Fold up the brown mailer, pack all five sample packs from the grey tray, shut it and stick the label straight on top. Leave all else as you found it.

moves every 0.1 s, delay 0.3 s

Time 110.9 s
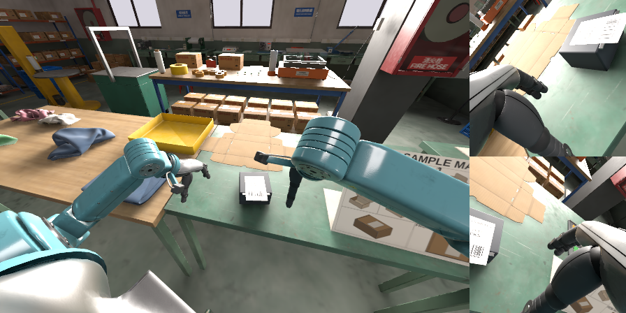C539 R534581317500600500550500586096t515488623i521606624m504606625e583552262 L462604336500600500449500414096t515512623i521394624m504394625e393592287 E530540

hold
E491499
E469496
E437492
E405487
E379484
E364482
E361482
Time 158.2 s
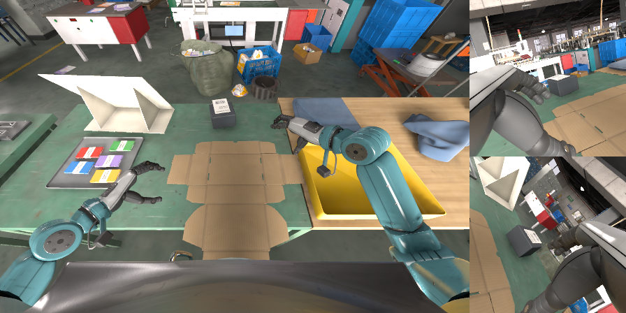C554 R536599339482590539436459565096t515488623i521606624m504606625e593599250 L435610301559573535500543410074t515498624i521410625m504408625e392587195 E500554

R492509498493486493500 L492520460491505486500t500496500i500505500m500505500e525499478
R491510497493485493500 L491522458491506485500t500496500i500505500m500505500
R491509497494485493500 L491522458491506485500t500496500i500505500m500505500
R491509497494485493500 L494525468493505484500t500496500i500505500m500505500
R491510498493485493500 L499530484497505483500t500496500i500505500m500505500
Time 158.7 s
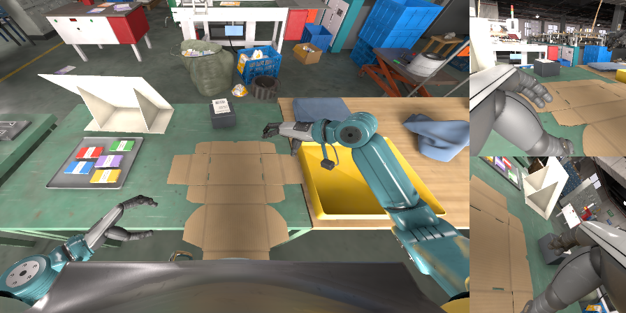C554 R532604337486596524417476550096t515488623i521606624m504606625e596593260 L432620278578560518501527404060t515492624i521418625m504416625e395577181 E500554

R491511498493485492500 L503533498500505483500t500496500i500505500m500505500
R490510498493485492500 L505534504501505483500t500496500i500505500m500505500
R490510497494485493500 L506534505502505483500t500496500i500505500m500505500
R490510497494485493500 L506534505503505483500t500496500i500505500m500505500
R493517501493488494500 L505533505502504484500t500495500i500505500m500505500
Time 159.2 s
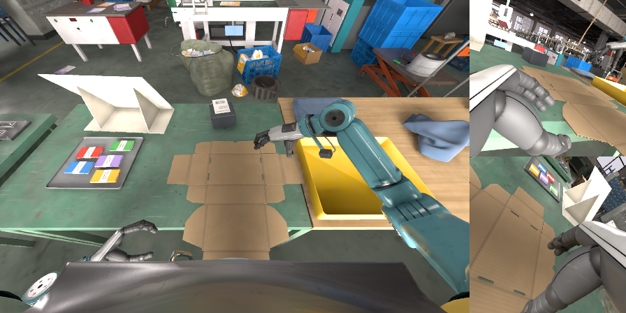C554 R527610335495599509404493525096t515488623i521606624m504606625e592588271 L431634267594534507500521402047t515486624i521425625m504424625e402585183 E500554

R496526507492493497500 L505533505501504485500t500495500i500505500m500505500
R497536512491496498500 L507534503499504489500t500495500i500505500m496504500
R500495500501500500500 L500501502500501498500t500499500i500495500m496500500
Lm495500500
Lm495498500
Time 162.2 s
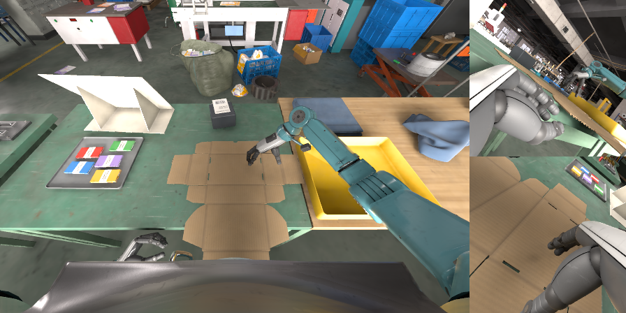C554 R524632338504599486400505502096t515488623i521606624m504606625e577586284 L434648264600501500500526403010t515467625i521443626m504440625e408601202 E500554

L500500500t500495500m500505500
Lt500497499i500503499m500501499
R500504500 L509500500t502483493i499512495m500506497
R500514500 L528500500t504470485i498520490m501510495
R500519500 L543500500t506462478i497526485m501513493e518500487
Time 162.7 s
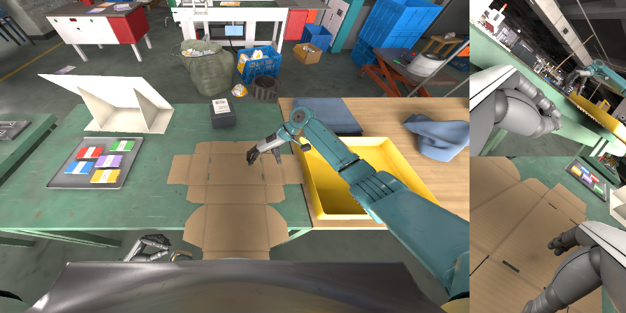C554 R524632338504599486400505503096t515488623i521606624m504606625e577586284 L435652264600500501501526403000t515460625i521449626m504448626e409604209 E500554

R501517500 L548500501
R500513500 L547500501
R500511500 L547500501t507467480
R501512499 L547500501
L547500501t507469481i497524486m501510494
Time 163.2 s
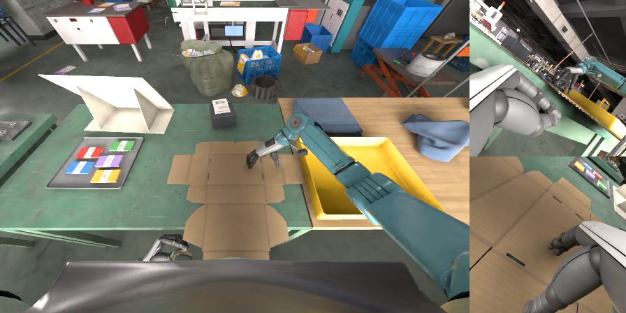C554 R524639338504599486400504503096t515488623i521606624m504606625e576588283 L454653265600500500500526403000t513454622i521451625m504451624e416605204 E500554

Rm498502501 L538500501
L519500501t507471483i497522488m502509495
R500510498m497502502 Lt507474485
Lt507470481i497521487m502511494
Rm497503502 L500500501t506470481
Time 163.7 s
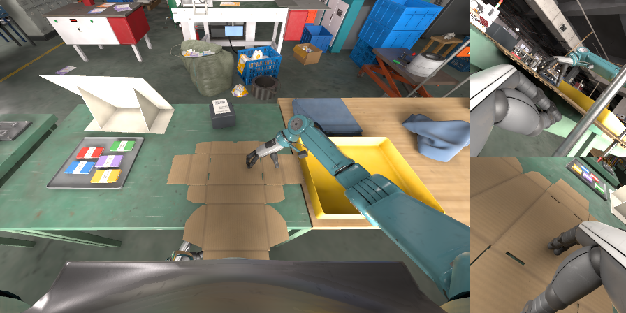C554 R524640339501599488400501503096t515488623i521606624m506605624e575588283 L476652265600499500501526403000t512451621i521454624m502451623e429606201 E500554

Rm496504502
Lt507472483i497519489m502511494
Rm496505501 L499501502t507475485i498517490m503509495
Rm496505501 Lt508472483i497519489m502511494
Lt507472482i497520488m500512493
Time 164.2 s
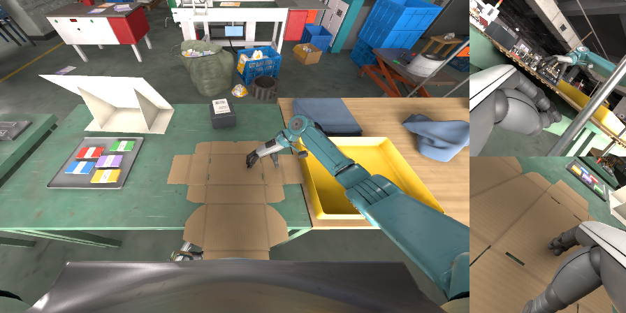C554 R524640339500599488400500502096t515488623i521606624m505604625e575588283 L477653265600500500501526403000t512450621i521455623m502451624e430606201 E500554

Rm496506501 L500500501
hold
Rm495506500 L500499501
Rm495507500 L504488501e491495489
R500511499 L509474502500500501500e487489479
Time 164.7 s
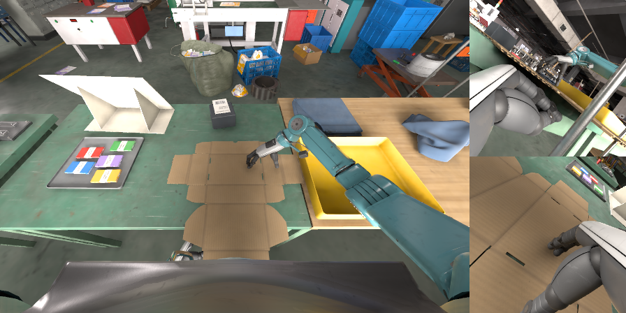C554 R524640339500599488400500502096t515488623i521606624m505605626e576588283 L477653266600500500501526403000t514450621i521455623m508448625e430606202 E500554

L510464502500500502500e483484474
Rm495507499 L510459505500499503500e479483476
Rm495507499 L510461515499498503500e479487486
L509466527498496503500e486494496
Rm496505500 L509472537497494503500e493502505
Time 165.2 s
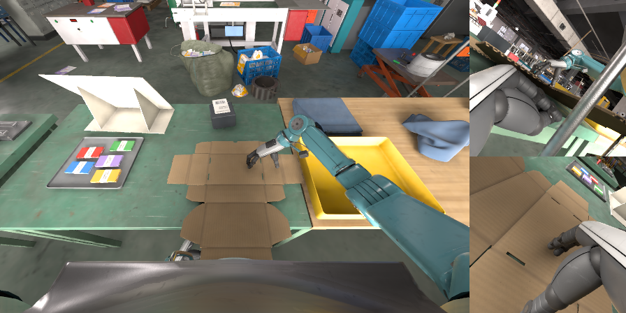C554 R524639339500599488400500502096t515488623i521606624m504605626e576588283 L480641266600502500500526403000t514450621i521455623m508448625e425601194 E500554

Rm498503501 L509478542497494504500e495507512
Rm499500501 L508485545496494504500e499511520
Rm500498502 L506492548496494504500
Rm500495502 L505498548495493504500
Rm501493503 L504504546495492504500
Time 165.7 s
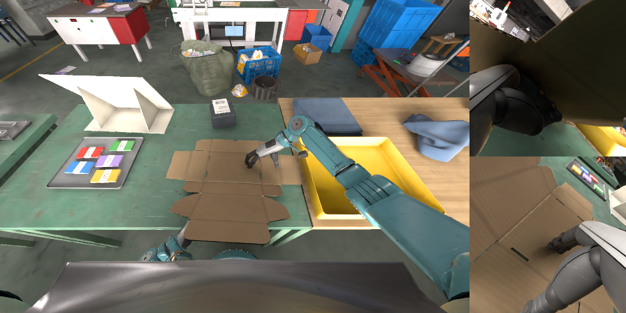C554 R524640339500599488400501503096t515488623i521606624m500614624e576589283 L485625283599509508506521403000t514450621i521455623m508448625e418600193 E500554

Rm502491503 L503507543494492503500
Rm502490503 L502508540493492502500
Rm503489503 L501506535494493501500
Rm503488503 L499503526496496501500
Rm504487503 L488509502498502501500e491499504
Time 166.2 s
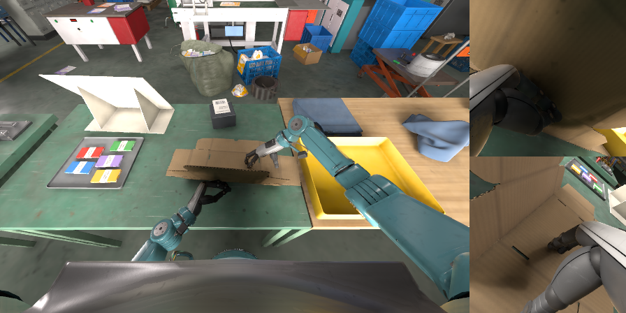C554 R524640339500599488400501503096t515488623i521606624m500614624e575589283 L488626307597516521519512403000t514450621i521455623m508448625e417607209 E500554

Rm504485503 L475516478501507501500e497495479
Rm505484504 L465515472501509501500
Rm505484504 L459508479500508502500
Rm505483504 L453502488498507503500
Rm504483503 L449498492496507503500
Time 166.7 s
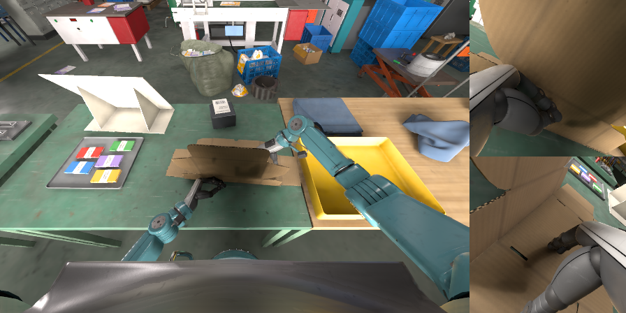C554 R523640339500599488400500504096t515488623i521606624m501612624e575588283 L481631309597518519518509402000t514450621i521455623m508448625e414607214 E500554

Rm504482503 L447496494495506503500
L448495496496506504500e461477504
Rm502484503 L452494500496505505500
R503508495 L458492506496504507500
R499490492501499495500m500485502 L472488518498503512500
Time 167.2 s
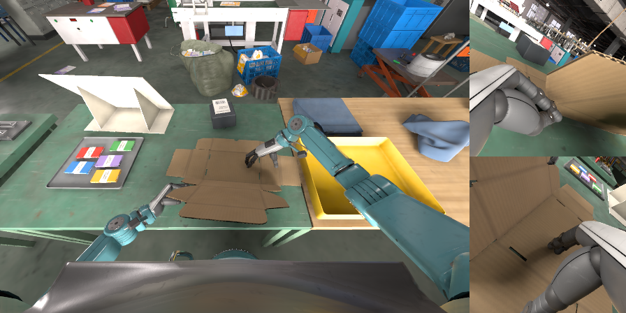C554 R523640339500599488400500504096t515488623i521606624m505608625e575588283 L455631303597524507506504400000t514450621i521455623m508448625e396599211 E500554

R493471489504499495500 L485483529499502516500
R480465481505500497500m499501500 L492480534500501518500
R470474470504500499500m498511499 L492480535500500518500
R466482463503499500500m498513498 L492480534500500519500
R465484462503499500500 L493480533500500519500
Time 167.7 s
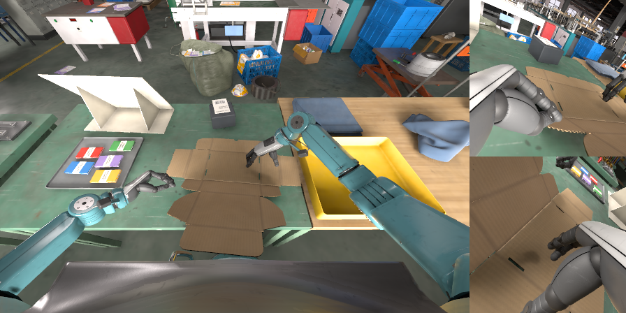C554 R521632336504600493400504503096t515488623i521606624m506593627e578589281 L438625312590544499500499400000t514450621i521455623m508448625e377586220 E500554

R466485463502500500500 L501484532500499517500
R468486465502500500500 L510490531500499517500
R478490476 L520494531501499518500
R491497490 L528497531501499518500
R499500499500500501500 L533498532500499518500
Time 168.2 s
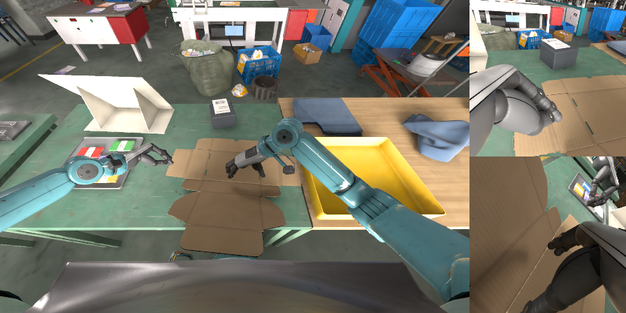C554 R503622317505600499400505503096t515488623i521606624m504606625e577593276 L436617330570571499499499400000t514450621i521455623m508448625e365568243 E500554

L534498532500500519500
R500500500 L534498531500500519500
L534499530501500519500
L534499530501500519500
L535499531500500519500
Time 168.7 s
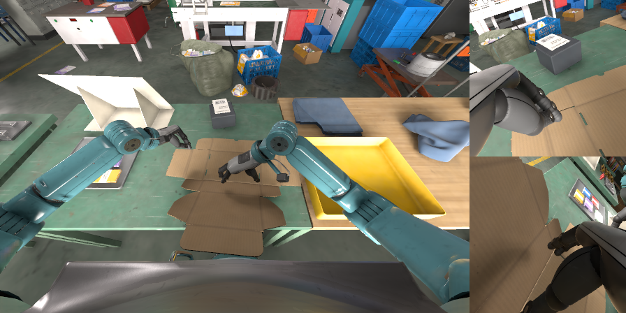C554 R499620312504600500400504503096t515488623i521606624m504606625e575595275 L451616347542591499500500400000t514450621i521455623m508448625e381581264 E500554

L535499531500500519500
L534500530500500519500e552483537
L524500520501500513500
L510500508501500505500
hold
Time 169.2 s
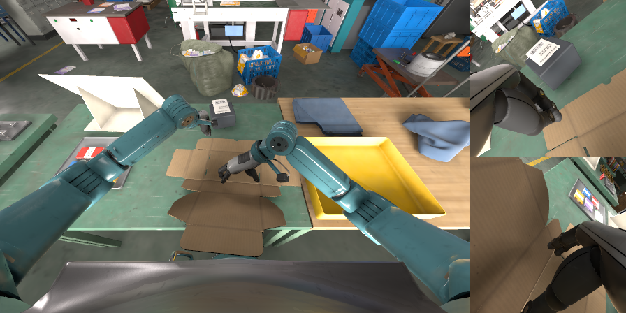C554 R498620312504600500400504503096t515488623i521606624m504606625e575595275 L468616363508600499500499400000t514450621i521455623m508448625e408581288 E500554

L499501500500500500500
hold
Lt505475486i497517491m497511494
Lt509474486i499505497m497508496
Lt523470482i502479505m499494503
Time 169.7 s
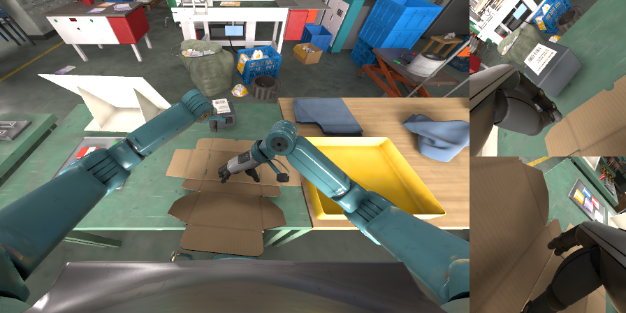C554 R499620312504600500400504503096t515488623i521606624m504606625e575595275 L472616367500600500500500400000t514450621i521455623m508448625e418577294 E500554

Lt535465477i504442501m498449507
Lt540462469i506417481m498414489
Lt535465463i501429469m500417476
Lt513476469i499461475
Lt503486480m502482485
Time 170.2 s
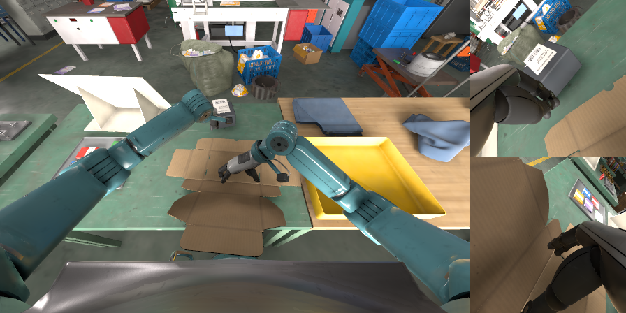C554 R499620312504600500400504503096t515488623i521606624m504606625e575595275 L472616367500600500500500400000t536428611i527414629m504419633e418577294 E500554

Lt499494492i499502501m501496496
Lt501501500i498521512m500512508
Lt503504504i497543511m500537514
Lt504506505i497545502m500554506
Lt504505503i499535494m501545497
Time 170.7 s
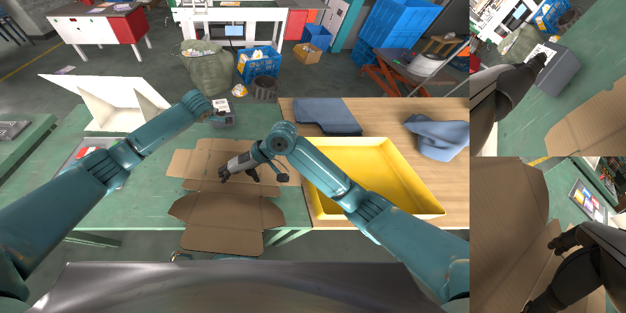C554 R499620312504600500400504503096t515488623i521606624m504606625e575595275 L472616367500600500500500400024t558397574i526363603m504352607e418577294 E500554

Lt504504502m501525493
Li500507497
Li500503497m500505497
hold
R496509496500502500500 L505510507500502500500i500501499
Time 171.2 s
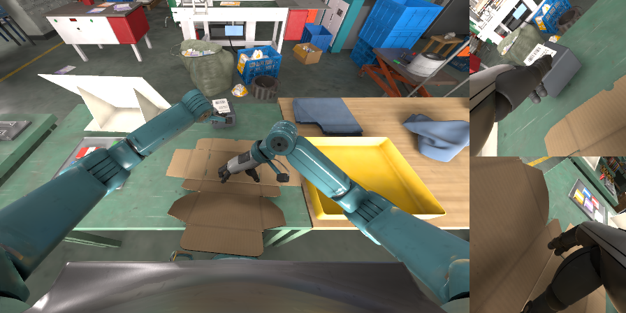C554 R499620312504600500400504503096t515488623i521606624m504606625e575595275 L472616367500600500500500400000t563403579i523417607m505412614e418577294 E500554

R490522490500505500500 L513522517500504500500
R489527488500506500500 L518529522500505500500
R491524489500506500500 L518530523501506500500
R494520489 L513529516501505500500
R497516491 L506528505
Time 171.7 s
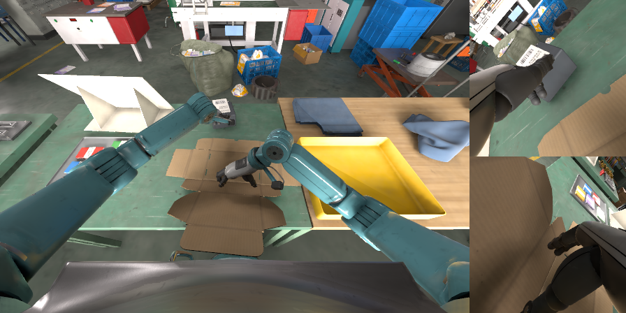C554 R496626310504600500400504508096t515488623i521606624m504606625e574597273 L476622372500600499497499400000t565404579i523419605m505416611e422577295 E500554

R499511494 L502527498
L500526495
L500518496
L500508498
hold
